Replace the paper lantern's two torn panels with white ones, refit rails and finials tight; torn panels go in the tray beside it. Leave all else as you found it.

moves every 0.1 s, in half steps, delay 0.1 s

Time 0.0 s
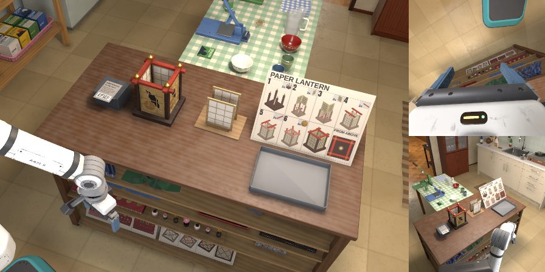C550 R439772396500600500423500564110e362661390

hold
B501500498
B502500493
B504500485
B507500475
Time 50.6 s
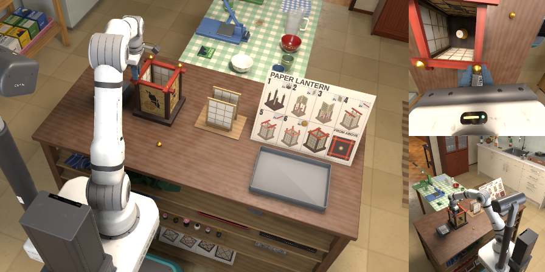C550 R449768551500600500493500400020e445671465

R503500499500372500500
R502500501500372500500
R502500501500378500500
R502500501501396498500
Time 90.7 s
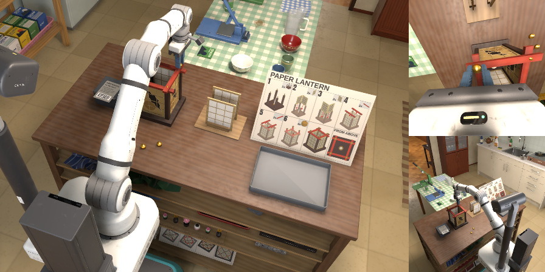C550 R491767570500600500469500405020e464688482

R500500500500372500500
R500498500500372500500
R500496500500376500500
R500496500501396498500
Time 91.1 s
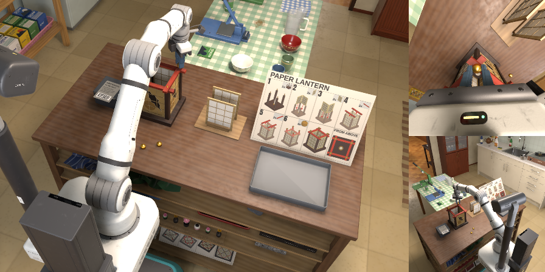C550 R491767570500600500554500416020e464688482

R500494500501420498500
R500496500500454500500
hold
hold
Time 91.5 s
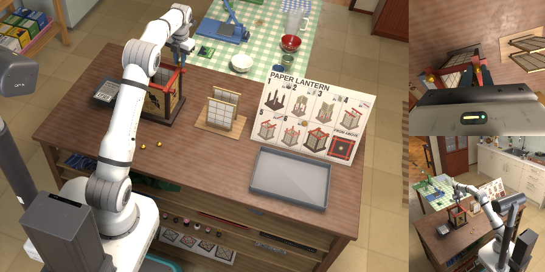C550 R490767570500600500587500451020e464688482

hold
R499480497
R499462494500504500500
R489440479500520500500
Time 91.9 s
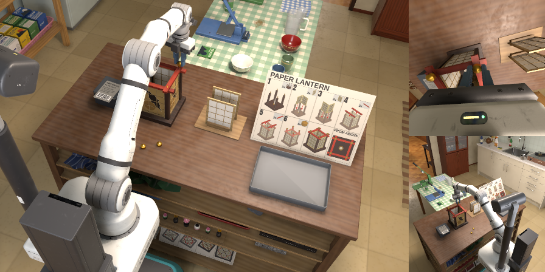C550 R491764570500600500587500451020e464688482

R477432457500542500500
R462438429500572500500
R450458406500596500500
R445486395500610500500
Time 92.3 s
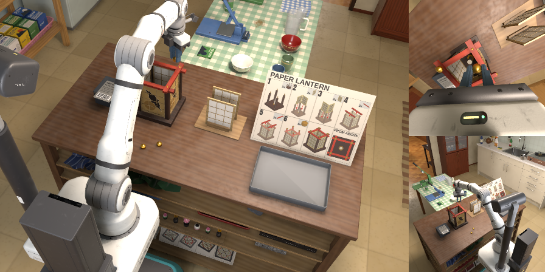C550 R485753560500600500563500423020e460679473

R442508393499614502500
R444530397499614502500
R446546401499614502500
R449562407497614501500
